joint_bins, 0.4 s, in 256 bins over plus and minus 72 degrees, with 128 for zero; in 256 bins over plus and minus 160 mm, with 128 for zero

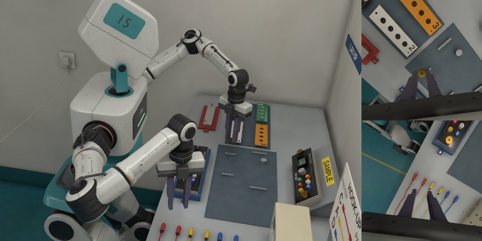R joints 119 73 -88 118 -68 112 -60, 341 -336 128, 0 -1 -100, 94 34 0, 33. L joints 127 31 -122 94 121 -79 106, 476 166 70, 0 0 -100, 82 -57 0, 23. Torso joints 195. Base. Camera 461 -1283 955, -11 86 -50, 99 16 5

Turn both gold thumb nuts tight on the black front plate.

121 114 131 135 130 118 70 66 146 131 123 159 136 138 194 41 129 128 128 128
